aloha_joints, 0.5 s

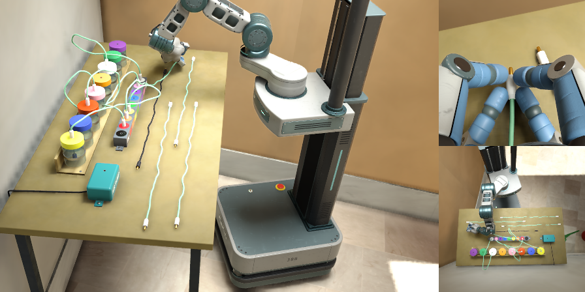R joints 57 -43 54 102 59 28 -144, 380 -466 43, -42 -68 -60, -37 74 -57, 18, tips 0 -19 155, 15 0 153, 0 18 155, -19 0 155. Torso joints 580. Base. Camera 734 1453 1049, -23 -76 -61, -97 24 6
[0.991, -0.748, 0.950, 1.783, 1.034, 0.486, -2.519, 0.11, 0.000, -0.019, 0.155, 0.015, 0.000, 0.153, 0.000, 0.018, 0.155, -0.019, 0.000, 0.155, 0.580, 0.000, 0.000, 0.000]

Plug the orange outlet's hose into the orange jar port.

[0.971, -0.742, 0.868, 1.798, 1.070, 0.530, -2.578, 0.02, 0.000, -0.019, 0.155, 0.016, 0.000, 0.154, 0.000, 0.014, 0.153, -0.015, 0.000, 0.154, 0.580, 0.000, 0.000, 0.000]
